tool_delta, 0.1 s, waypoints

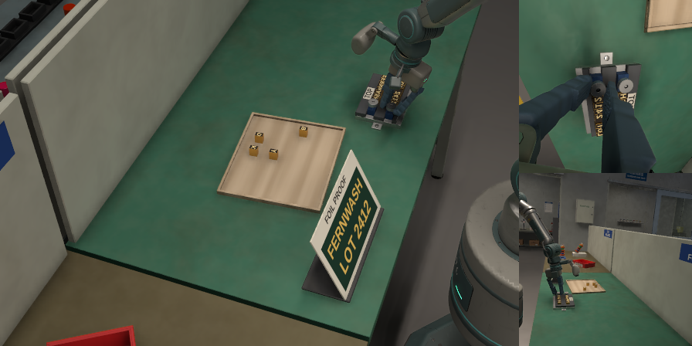R 274 1178 1423, -17 97 14, -75 -22 62, 23. Base. Camera 1225, -2 70 71, 100 3 0

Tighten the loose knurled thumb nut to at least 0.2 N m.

R494497501500483574490 B500500500
